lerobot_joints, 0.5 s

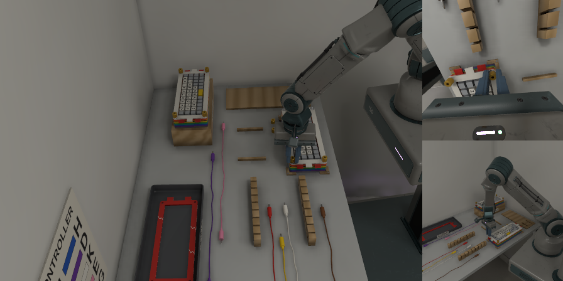R joints -44 42 -42 127 56 33 62, 452 59 59, 0 0 -100, 97 -24 0, 13. Torso joints 552. Base. Camera 739 930 980, -5 -73 -68, -99 12 -7
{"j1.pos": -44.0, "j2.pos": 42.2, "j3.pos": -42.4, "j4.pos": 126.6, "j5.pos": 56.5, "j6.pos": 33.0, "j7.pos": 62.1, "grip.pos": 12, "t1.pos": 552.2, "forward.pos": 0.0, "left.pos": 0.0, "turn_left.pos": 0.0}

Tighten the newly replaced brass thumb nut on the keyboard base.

{"j1.pos": -52.7, "j2.pos": 49.0, "j3.pos": -53.9, "j4.pos": 126.6, "j5.pos": 66.6, "j6.pos": 40.8, "j7.pos": 117.1, "grip.pos": 0, "t1.pos": 552.8, "forward.pos": 0.0, "left.pos": 0.0, "turn_left.pos": -0.1}
